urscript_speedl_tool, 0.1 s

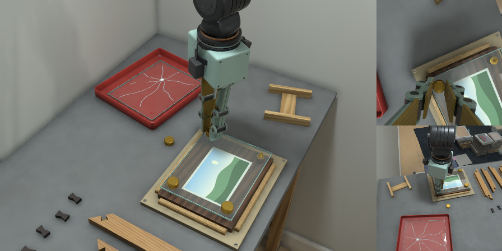R 73 732 795, 0 100 0, 48 0 -88, 25. Camera 808, 2 68 74, 100 -2 0

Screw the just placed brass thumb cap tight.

speedl(in_tool([0.000, 0.000, 0.000, 0.00, 0.00, 1.56]), a=5)
rq_move(255)
